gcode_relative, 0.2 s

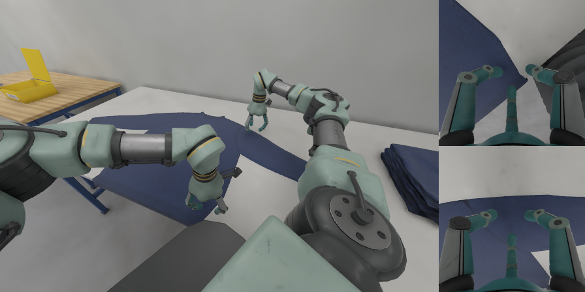R 459 -615 54, 0 0 -100, -85 53 0, 53, tips 0 -37 147, 29 17 146, -29 17 146. L 282 -180 52, 0 0 -100, -99 -15 0, 42, tips 0 35 146, 23 -13 144, -23 -13 144. Base. Head -41 41. Camera 89 -59 490, 57 -49 -66, -65 -76 0

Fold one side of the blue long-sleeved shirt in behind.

T1 G91 G1 X2.7 Y-1.0 Z-8.9 A0.0 B0.0 C0.0 S54.8
T2 G91 G1 X-3.1 Y0.0 Z-7.2 A0.0 B0.0 C0.0 S45.7
T2 M100 (thumb) 0.0 -0.2 0.0
T2 M100 (index) 3.0 -1.8 0.4
T2 M100 (middle) -2.9 -2.2 0.5
